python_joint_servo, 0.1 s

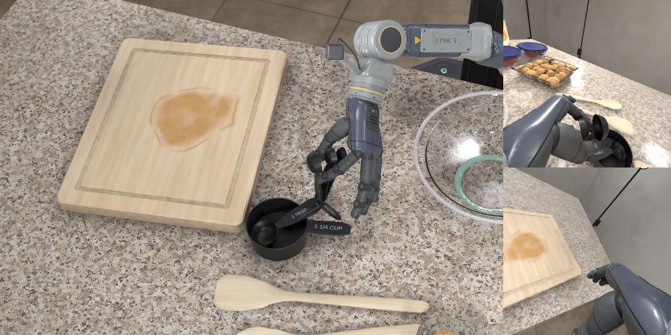R joints 6 100 -64 67 57 -97 53, 592 2 256, 0 0 -100, 100 0 0, 96, tips 15 -12 123, 21 106 124, 4 106 125, -13 107 122, -28 104 102. L joints 66 67 -62 82 18 -74 111, 610 544 142, 74 1 -67, 3 -100 2, 54, tips 20 -28 125, 21 -55 126, 4 -139 114, -16 -134 108, -36 -120 89. Torso joints 546. Camera 905 1315 1264, -14 -59 -80, -93 36 -11
right.servo_j([0.112, 1.752, -1.124, 1.173, 1.000, -1.699, 0.924])
right.gripper.move(0.096)
right.move_thumb(0.015, -0.012, 0.123)
right.move_index(0.021, 0.106, 0.124)
right.move_middle(0.004, 0.106, 0.125)
right.move_ring(-0.013, 0.107, 0.122)
right.move_little(-0.028, 0.104, 0.102)
left.servo_j([1.147, 1.166, -1.082, 1.429, 0.312, -1.288, 1.945])
left.gripper.move(0.054)
left.move_thumb(0.020, -0.028, 0.125)
left.move_index(0.021, -0.055, 0.126)
left.move_middle(0.004, -0.139, 0.114)
left.move_ring(-0.016, -0.134, 0.108)
left.move_little(-0.036, -0.120, 0.089)
torso.move(0.546)

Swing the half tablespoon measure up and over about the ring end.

left.servo_j([1.182, 1.118, -1.082, 1.477, 0.274, -1.244, 1.977])
left.gripper.move(0.052)
left.move_thumb(0.020, -0.030, 0.125)
left.move_index(0.020, -0.053, 0.125)
left.move_little(-0.036, -0.121, 0.089)
